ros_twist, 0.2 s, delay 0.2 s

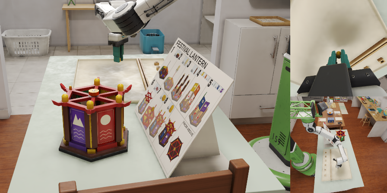R 644 -355 67, 0 -1 -100, -60 -80 1, 17. Base. Camera 773 1231 557, -15 -91 -39, -99 15 2

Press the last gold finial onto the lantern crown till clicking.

twist: {linear: {x: 0.074, y: 0.224, z: 0.049}, angular: {x: 0.00, y: 0.00, z: 0.00}}
gripper: {position: 0.000}
cmd_vel: {linear: {x: 0.000, y: 0.000}, angular: {z: 0.00}}
